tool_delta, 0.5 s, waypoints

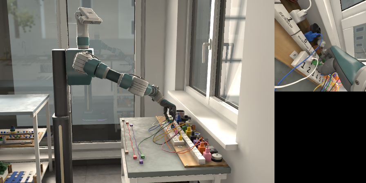R 226 558 1799, 7 88 -47, 99 -1 12, 5, tips 17 32 124, 16 60 125, 7 45 63, -10 43 56, -22 42 51. Base. Camera 1434, 0 20 98, 100 -1 0

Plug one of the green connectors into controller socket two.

R497498501500500500495t498506498i501494498m500500500r500499501l500500500 B500500500
